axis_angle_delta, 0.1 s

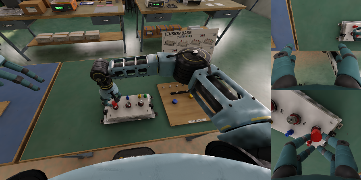R 406 83 95, 0 0 -100, -51 86 0, 22, tips 18 -18 131, 19 20 131, -19 10 129, -19 -10 129. L 378 362 310, 0 0 -100, 0 -100 0, 112, tips 19 66 131, 19 -66 131, -19 -66 131, -19 66 131. Base. Camera 125 -7 569, 57 -8 -82, -13 -99 0

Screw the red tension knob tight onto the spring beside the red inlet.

right position: 0.1 -0.2 -0.1; rotation: -0.01 0.01 -1.00 6.5; gripper: 0.7; thumb: 0.0 0.2 0.0; index: 0.0 -0.7 -0.2; middle: 0.0 0.3 0.1; ring: 0.0 -0.3 0.1
left position: 0.0 0.0 0.0; rotation: 0.93 0.37 0.06 0.1
base: 0.0 0.0 0.0
